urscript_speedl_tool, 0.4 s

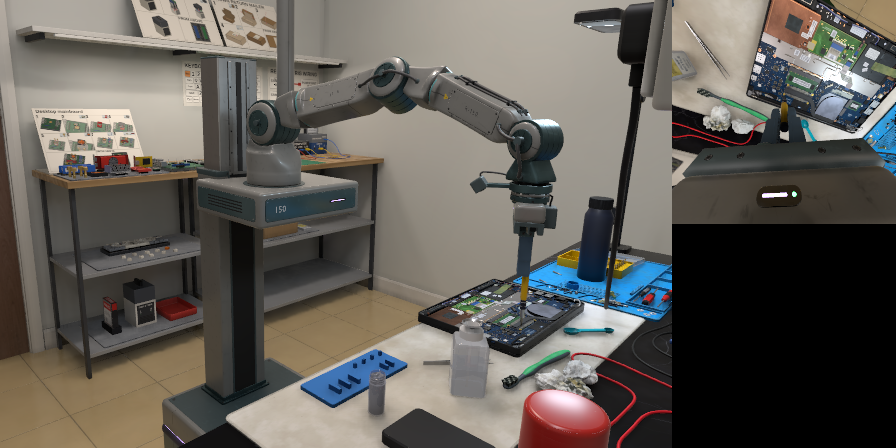R 339 274 870, 1 100 -1, 31 0 95, 10. Base. Camera 409, 1 23 97, 100 -2 0

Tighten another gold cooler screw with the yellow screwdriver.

speedl(in_tool([-0.005, -0.006, 0.000, 0.00, 0.00, -2.03]), a=5)
rq_move(255)
set_base([0.000, 0.000, 0.000])
